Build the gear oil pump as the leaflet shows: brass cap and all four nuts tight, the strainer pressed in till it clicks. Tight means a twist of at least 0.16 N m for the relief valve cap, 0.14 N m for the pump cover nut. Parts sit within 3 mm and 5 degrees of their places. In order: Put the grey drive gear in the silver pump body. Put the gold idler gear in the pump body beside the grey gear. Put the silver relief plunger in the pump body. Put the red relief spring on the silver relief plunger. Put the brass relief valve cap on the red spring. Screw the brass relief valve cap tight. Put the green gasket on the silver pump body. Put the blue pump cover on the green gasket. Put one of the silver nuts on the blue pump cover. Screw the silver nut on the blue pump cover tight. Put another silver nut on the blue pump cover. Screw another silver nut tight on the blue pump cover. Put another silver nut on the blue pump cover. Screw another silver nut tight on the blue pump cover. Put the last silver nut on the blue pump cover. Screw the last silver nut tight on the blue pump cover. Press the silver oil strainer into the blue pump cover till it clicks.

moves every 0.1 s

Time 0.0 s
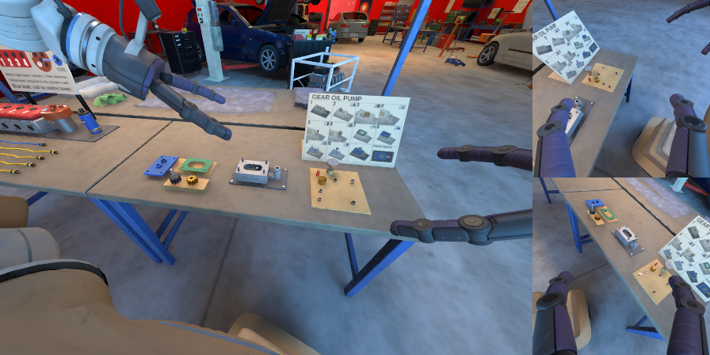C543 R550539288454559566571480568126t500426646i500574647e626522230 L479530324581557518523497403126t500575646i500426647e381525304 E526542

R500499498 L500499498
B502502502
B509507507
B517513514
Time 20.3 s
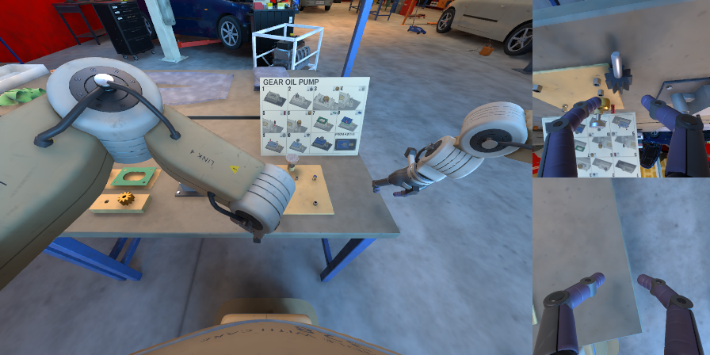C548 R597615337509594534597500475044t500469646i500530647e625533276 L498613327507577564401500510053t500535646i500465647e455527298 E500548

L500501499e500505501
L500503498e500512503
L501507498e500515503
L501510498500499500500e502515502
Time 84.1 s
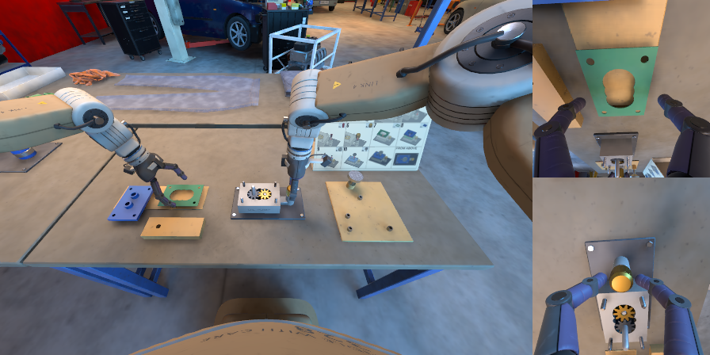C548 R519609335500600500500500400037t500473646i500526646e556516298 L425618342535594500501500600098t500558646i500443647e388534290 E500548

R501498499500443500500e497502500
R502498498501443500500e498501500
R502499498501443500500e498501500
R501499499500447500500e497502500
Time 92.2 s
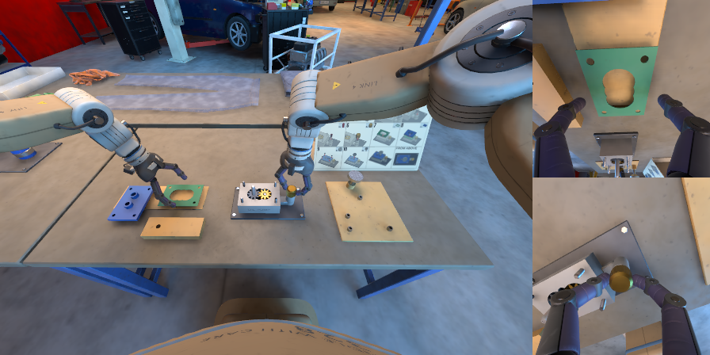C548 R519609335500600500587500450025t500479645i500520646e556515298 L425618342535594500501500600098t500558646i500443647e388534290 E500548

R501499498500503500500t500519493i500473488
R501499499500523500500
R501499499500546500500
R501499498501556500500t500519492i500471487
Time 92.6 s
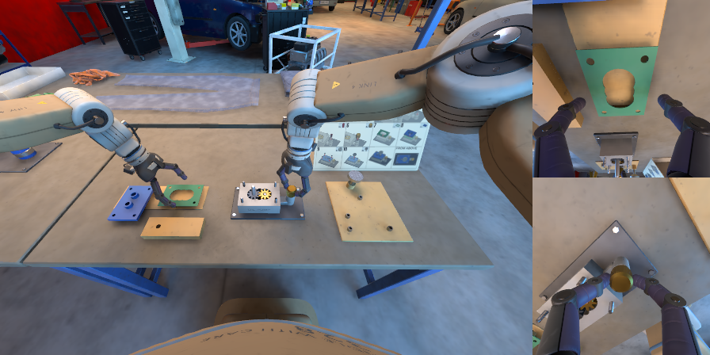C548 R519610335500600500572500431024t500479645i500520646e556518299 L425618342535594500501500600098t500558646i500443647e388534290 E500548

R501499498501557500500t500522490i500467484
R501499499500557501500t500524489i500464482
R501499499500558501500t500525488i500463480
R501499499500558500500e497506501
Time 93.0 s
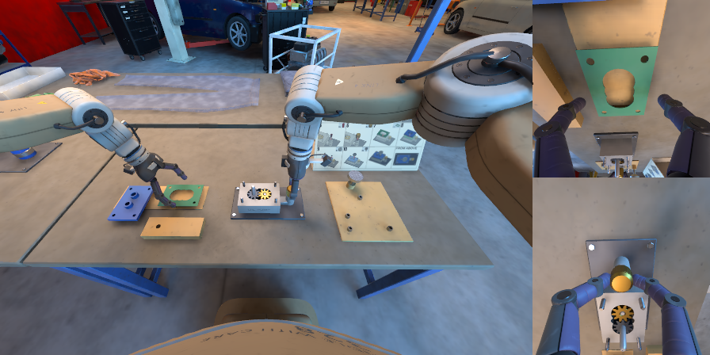C548 R519610335500600500482500402024t500480645i500520646e559523301 L425618342535594500501500600098t500558646i500443647e388534290 E500548

R501499499500556500500e495499499
R501498499500557500500e495499499
R501498499500558500500e495500499
R501499499500558500500
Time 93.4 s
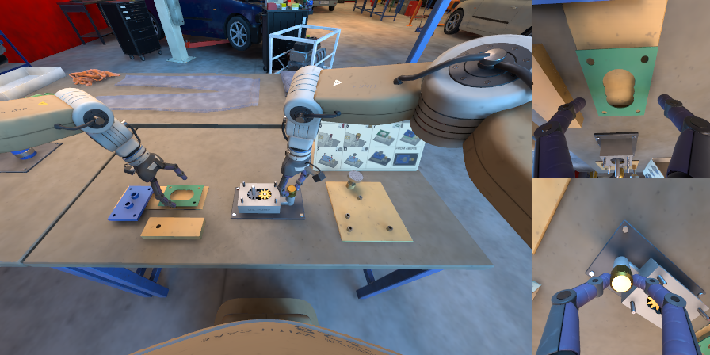C548 R519610335500600500419500441024t500480645i500520646e558523300 L425618342535594500501500600098t500558646i500443647e388534290 E500548

R501498499500556500500e497502500
R501498499500557501500e498497499
R501499499501558500500e499500500
R502499499500557500500e498502500
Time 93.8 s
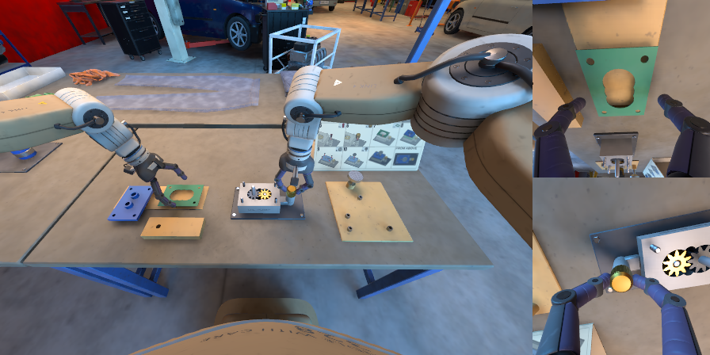C548 R519610335500600500403500523024t500480645i500520646e558523301 L425618342535594500501500600098t500558646i500443647e388534290 E500548

R502498499500557500500e497503500
R502498499500557500500e497502500
R502499499500557500500
R502499499500558500500e497503500
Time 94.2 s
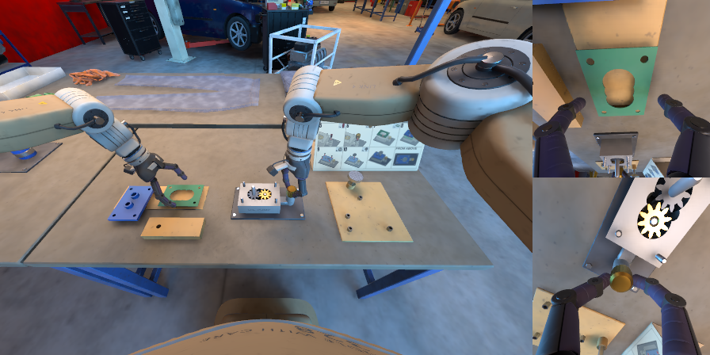C548 R519610335500600500465500594024t500480645i500520646e558524301 L425618342535594500501500600098t500558646i500443647e388534290 E500548

R502498499501554500500
R502498499501533500500
hold
hold
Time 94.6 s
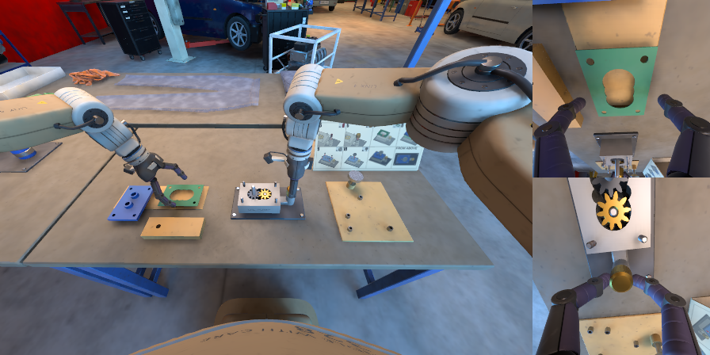C548 R519610335500600500516500599024t500480645i500520646e559525301 L425618342535594500501500600098t500558646i500443647e388534290 E500548

R502499499500500500500
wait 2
Rt500519492i500471487
Rt500507498i500490497
Rt500499500i500501500
Rt500497500i500503500
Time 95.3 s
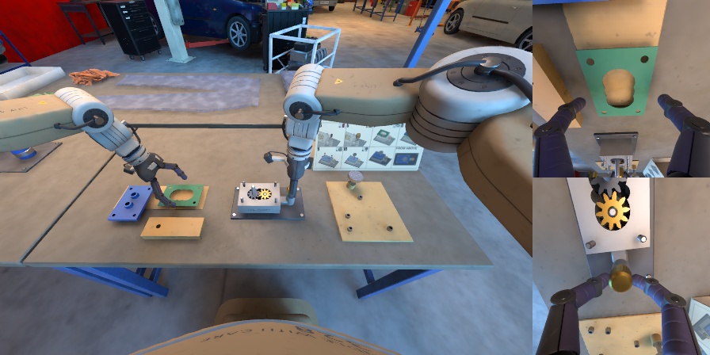C548 R519610336500600500516500599026t500478646i500520646e559525301 L425618342535594500501500600098t500558646i500443647e388534290 E500548

Rt500496500i500504500
R501499498
hold
Ri500502500
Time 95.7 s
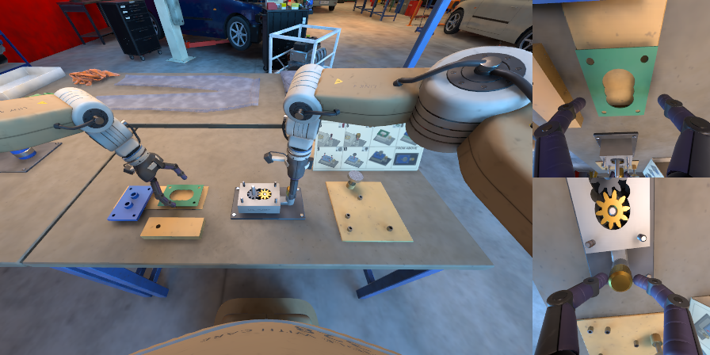C548 R519610335500600500516500599033t500474646i500524646e558525301 L425618341535594500501500600098t500558646i500443647e388534290 E500548

R501498498500496500500t500499500i500502500
R501498498500476500500i500502500
R501499498500454500500
R501499498500445500500t500499500e495490497
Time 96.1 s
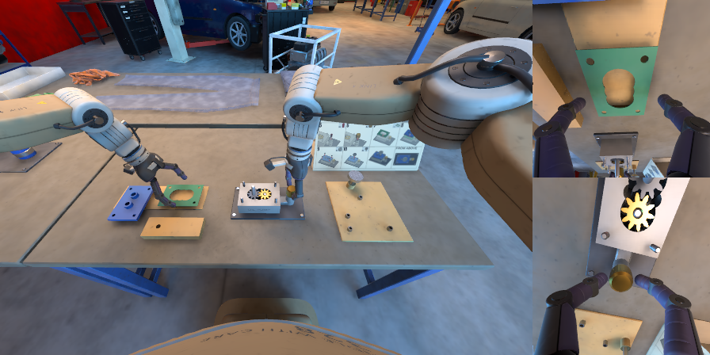C548 R519610335500600500470500595036t500473646i500526646e558523301 L425618341535594500501500600098t500558646i500443647e388534290 E500548

R501499499500443500500
R502498499500442500500i500501501
R502498498500444500500e495489496
R501499498500443500500
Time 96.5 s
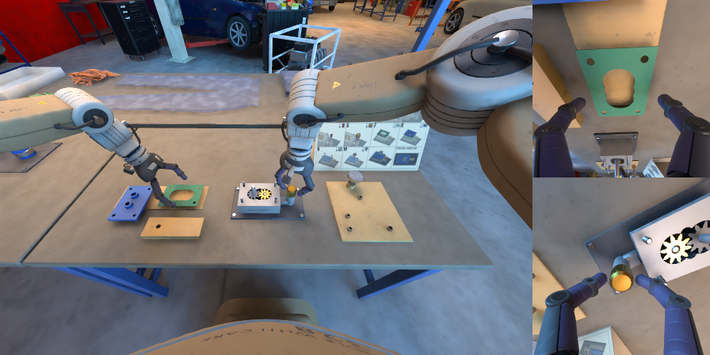C548 R519610335500600500408500539038t500473646i500527647e557518299 L425618342535594500501500600098t500558646i500443647e388534290 E500548

R501499498500444500500e497496498
R502499499500442500500e498501500
R501499499500444500500e498502500
R501499499500443500500e497502500
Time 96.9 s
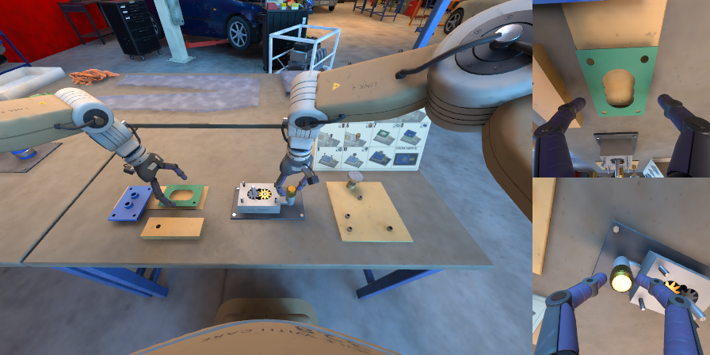C548 R519610335500600500407500464038t500473646i500527647e556516298 L425618342535594500501500600098t500558646i500443647e388534290 E500548

R501498498500443500500e499501500
R501498498500444500500e499501500
R501499499500444500500e497502500
R501499499500442500500e497502500
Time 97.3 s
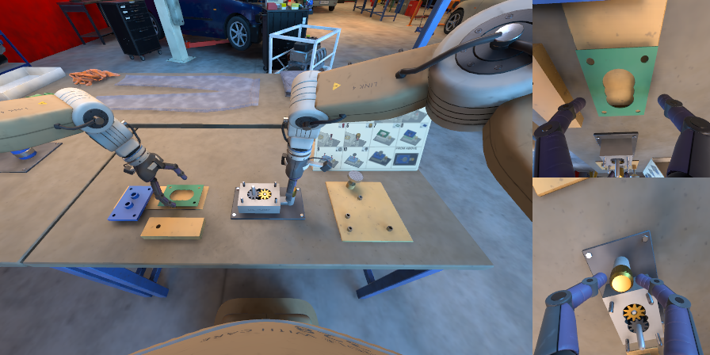C548 R519610335500600500467500405038t500473646i500527647e556516298 L425618342535594500501500600098t500558646i500443647e388534290 E500548

R501499498500443500500e497502500
R501499498500443500500e498502500
R501498499501444500500e498504501
R501498499501443500500
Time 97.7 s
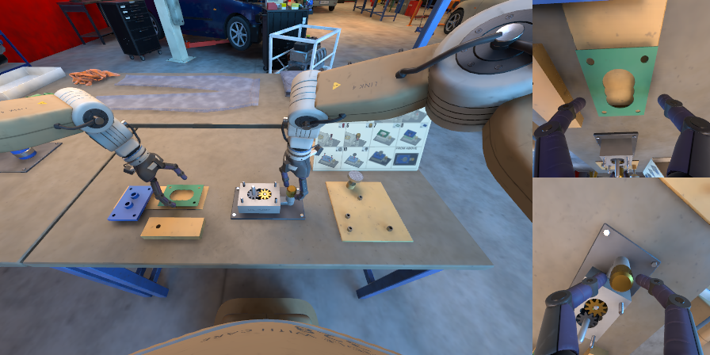C548 R519610335500600500551500414038t500473646i500527647e556516298 L425618342535594500501500600098t500558646i500443647e388534290 E500548

R502499498500446500500e497502500
R501499498500466500500
R501499499
hold
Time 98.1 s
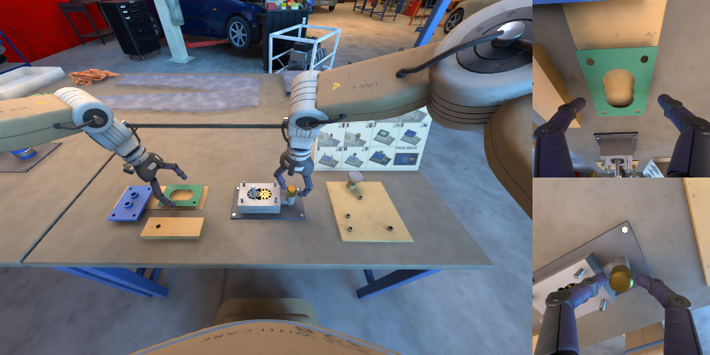C548 R519610335500600500587500450038t500473646i500527647e556515298 L425618342535594500501500600098t500558646i500443647e388534290 E500548

hold
Rt500504501i500494500
R501499498500500500500
Rt500504500
Rt500506500i500494500
Rt500506500i500499500
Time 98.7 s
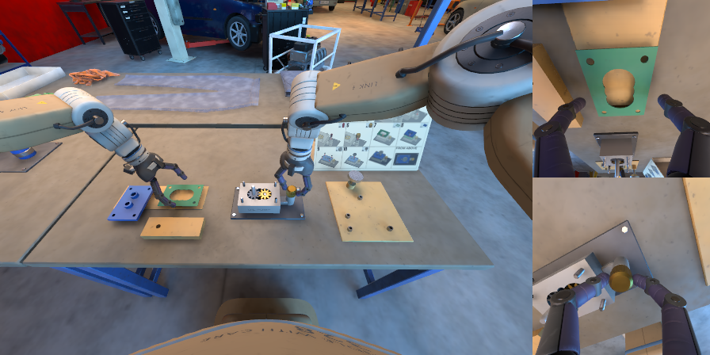C548 R519610335500600500587500450028t500478647i500522647e556516298 L425618342535594500501500600098t500558646i500443647e388534290 E500548

Rt500506498i500491497
Rt500515494i500476490
Rt500524488i500463481
R502498499500504500500t500526487i500462479
R501498499500524500500t500527487i500461479
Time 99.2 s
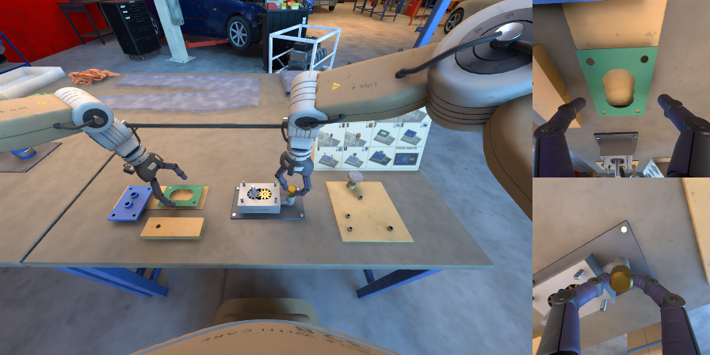C548 R519610335500600500583500444024t500479646i500520646e556516298 L425618341535594500501500600098t500558646i500443647e388534290 E500548

R501498499500546500500i500462479
R502498499500555500500t500526488
R502498499501558500500
R501498498501557500500
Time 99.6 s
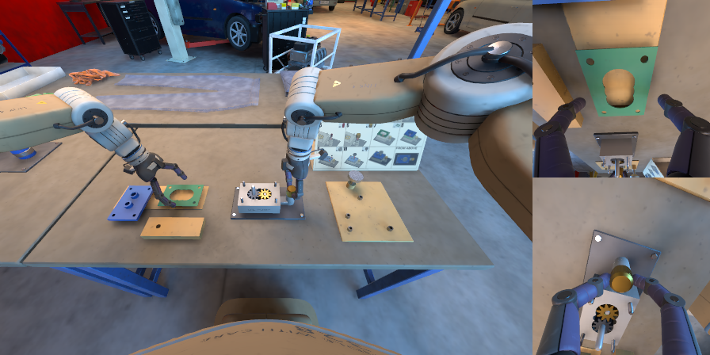C548 R519610335500600500515500401024t500480646i500520646e558521300 L425618341535594500501500600098t500558646i500443647e388534290 E500548

R501498498500558500500e500508502
R502498499500557500500e496503500
R501498499500556500500
R501498499500557500500e498501500
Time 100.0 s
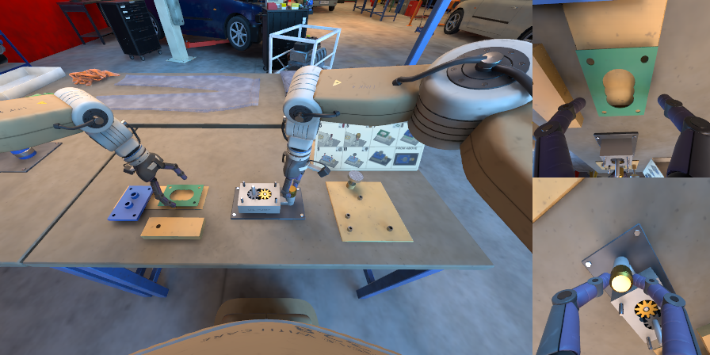C548 R519610335500600500435500424024t500480646i500520646e558523301 L425618341535594500501500600098t500558646i500443647e388534290 E500548

R502498499500557501500e497498499
R501498498500558500500e499500500
R501498499500557500500e497502500
R501498499500557500500e497502500
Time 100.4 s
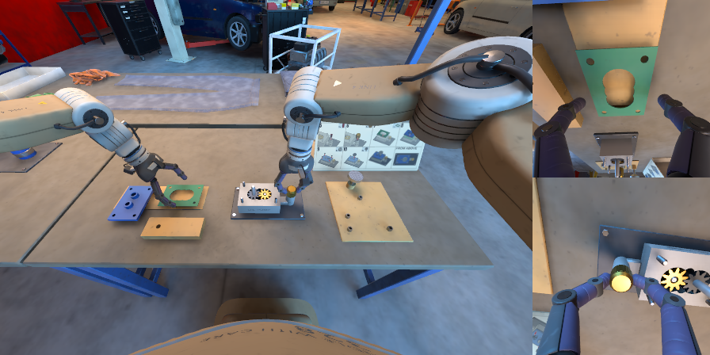C548 R519610335500600500400500502024t500480646i500520646e558523301 L425618342535594500501500600098t500558646i500443647e388534290 E500548

R502498499500557500500e498501500
R502498499500558500500e498501500
R501498499500556500500e498501500
R501498499500557500500e497502500
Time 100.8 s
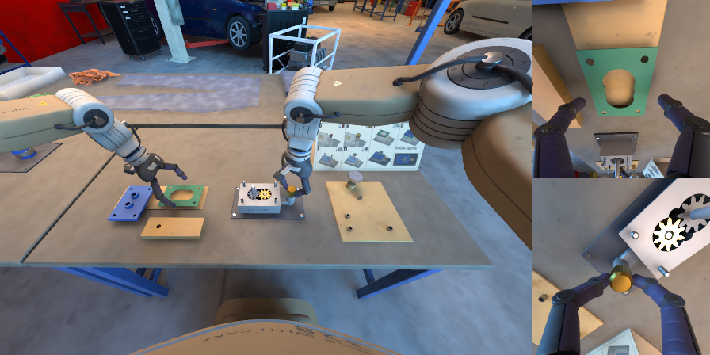C548 R519610335500600500429500570024t500480646i500520646e558523301 L425618342535594500501500600098t500558646i500443647e388534290 E500548

R502498499500558500500e498502500
R501498499500558500500
R501498499500553500500
R501498499501533500500e499505501
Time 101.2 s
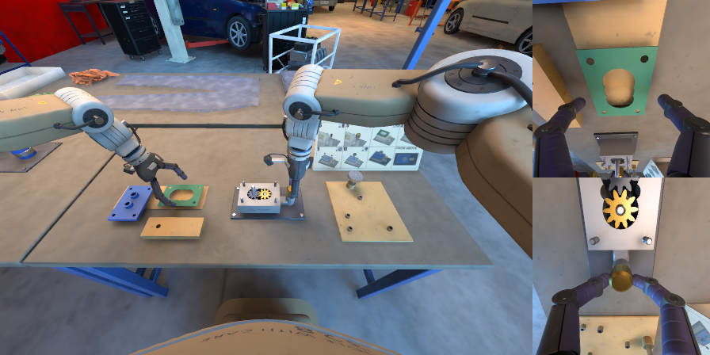C548 R519610335500600500511500599023t500479646i500519646e558525301 L425618342535594500501500600098t500558646i500443647e388534290 E500548

hold
R501498498500502500500
hold
Rt500520491i500471486
Rt500507498i500489497
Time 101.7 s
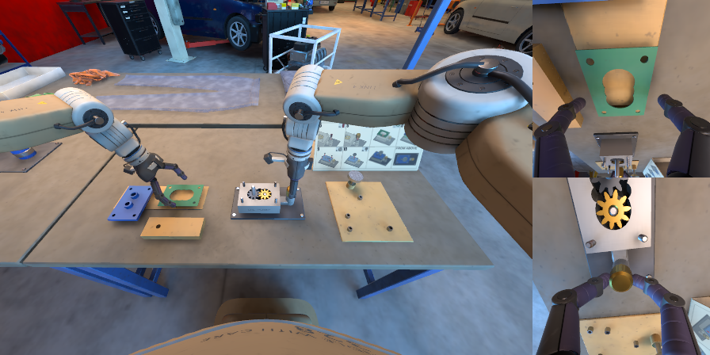C548 R519610335500600500515500599025t500479646i500520647e558525301 L425618341535594500501500600098t500558646i500443647e388534290 E500548

Rt500499500i500501500
Rt500497500i500503500
Rt500495500i500505500
Rt500494500i500506500
Rt500496500
